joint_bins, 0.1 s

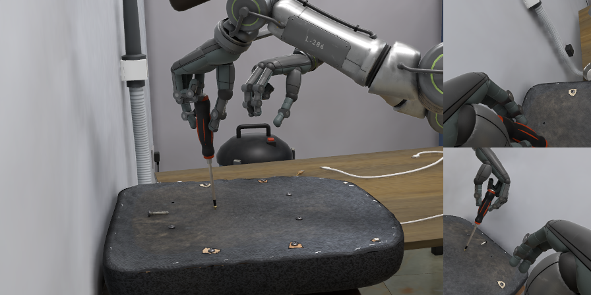R joints 48 12 81 48 -67 -18, 829 -82 374, 27 41 -87, 70 54 47, 44, tips 18 24 148, 28 86 149, 8 86 149, -12 48 79, -26 47 71. L joints 70 17 49 34 -78 -24, 915 173 413, 10 -1 -99, -82 57 -9, 20, tips 18 -36 147, 28 -73 149, 7 -74 149, -11 -48 74, -25 -47 67. Torso joints 480. Camera 677 1450 672, 16 -96 -23, -99 -15 -4

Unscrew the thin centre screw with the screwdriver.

128 128 128 128 128 128 99 128 128 128 128 128 128 128 128 128 128 128 128 128 128 128 124 125 138 113 126 150 11 128 128 128 128 128 128 128 128 128 128 128 127 128 128 127 128
